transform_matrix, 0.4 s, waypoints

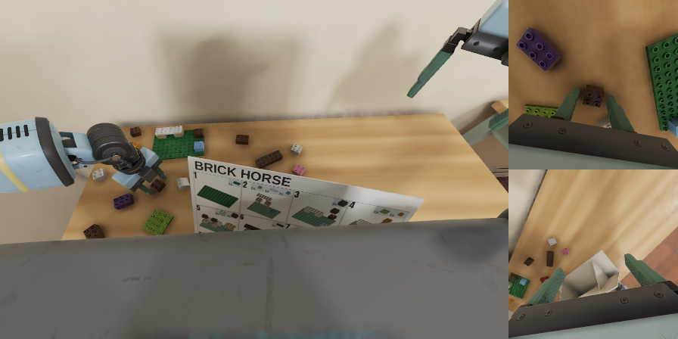R 400 -339 352, 0 0 -100, -65 -76 0, 110. L 445 300 25, 1 -1 -100, 85 -52 1, 51. Base. Head -3 60. Camera 182 -3 550, 49 -3 -87, -5 -100 0
right matrix: 0.764 -0.646 0.004 0.400 -0.646 -0.764 0.001 -0.339 0.002 -0.003 -1.000 0.352; gripper: 0.110
left matrix: 0.522 0.853 0.007 0.445 0.853 -0.522 -0.007 0.300 -0.002 0.010 -1.000 0.025; gripper: 0.051
base: 0.000 0.000 0.000
head: -0.052 1.052

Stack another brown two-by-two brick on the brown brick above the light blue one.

right matrix: 0.764 -0.646 0.004 0.400 -0.646 -0.764 0.002 -0.340 0.002 -0.004 -1.000 0.352
left matrix: 0.522 0.853 0.009 0.445 0.853 -0.522 -0.007 0.300 -0.002 0.011 -1.000 0.022; gripper: 0.011
